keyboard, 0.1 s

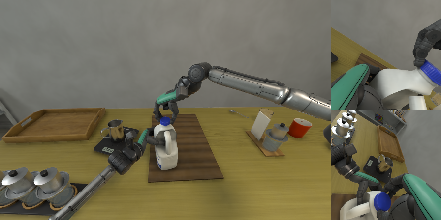R 3 298 405, 1 100 1, -90 0 44, 32, tips 14 24 124, 23 72 125, 4 69 125, -10 43 56, -22 42 51. L -4 408 432, 91 25 32, 33 1 -95, 62, tips 15 -6 125, 21 -82 126, 5 -83 126, -12 -84 122, -27 -85 109. Base. Head 0 24. Camera 703, 0 53 85, 100 0 0

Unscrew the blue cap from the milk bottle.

R> r1 q10 x15 L> x15
